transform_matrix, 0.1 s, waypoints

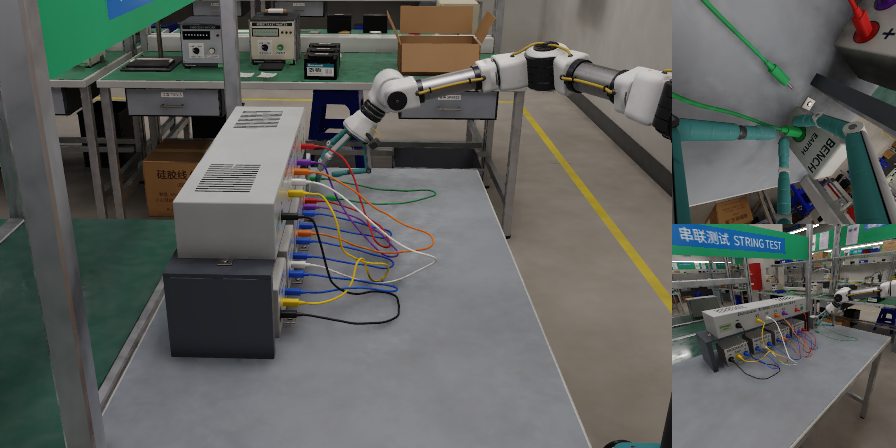R 792 -597 817, 58 1 -82, 82 0 58, 25, tips 0 -16 168, 18 9 199, -17 10 200. Base. Camera 683 1183 1460, 4 -92 -40, -100 -4 0
matrix: -0.004 0.816 0.578 0.792 1.000 0.000 0.007 -0.597 0.006 0.578 -0.816 0.817; gripper: 0.025; thumb: 0.000 -0.016 0.168; index: 0.018 0.009 0.199; middle: -0.017 0.010 0.200
base: 0.000 0.000 0.000

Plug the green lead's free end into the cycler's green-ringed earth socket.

matrix: -0.018 0.814 0.581 0.765 1.000 0.017 0.008 -0.579 -0.003 0.581 -0.814 0.848; gripper: 0.024
